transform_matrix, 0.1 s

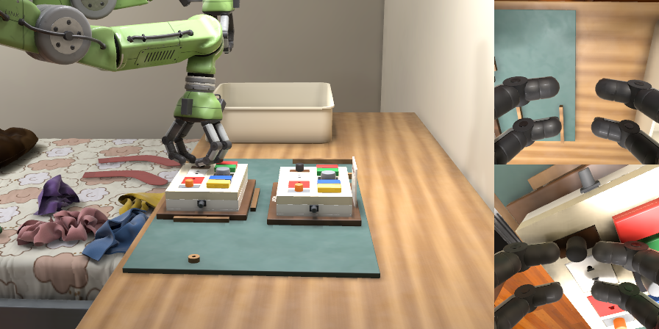R 442 113 66, -8 -16 -98, 90 -44 0, 23, tips 19 -20 130, 18 20 131, -18 19 131, -18 -20 130. L 474 386 259, 0 0 -100, 6 100 0, 26, tips 18 21 131, 18 -21 131, -18 -20 130, -18 21 131. Base. Camera 610 -1187 430, -5 96 -27, 100 4 -2
right matrix: 0.431 0.899 -0.076 0.442 0.885 -0.438 -0.159 0.113 -0.177 0.001 -0.984 0.066; gripper: 0.023; thumb: 0.019 -0.020 0.130; index: 0.018 0.020 0.131; middle: -0.018 0.019 0.131; ring: -0.018 -0.020 0.130
left matrix: -0.998 0.058 0.004 0.474 0.058 0.998 -0.001 0.386 -0.004 -0.001 -1.000 0.259; gripper: 0.026; thumb: 0.018 0.021 0.131; index: 0.018 -0.021 0.131; middle: -0.018 -0.020 0.130; ring: -0.018 0.021 0.131
base: 0.000 0.000 0.000

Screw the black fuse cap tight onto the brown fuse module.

right matrix: 0.401 0.913 -0.072 0.442 0.898 -0.407 -0.165 0.112 -0.180 0.002 -0.984 0.065
left matrix: -0.998 0.056 0.005 0.474 0.056 0.998 -0.002 0.386 -0.005 -0.001 -1.000 0.259; gripper: 0.027
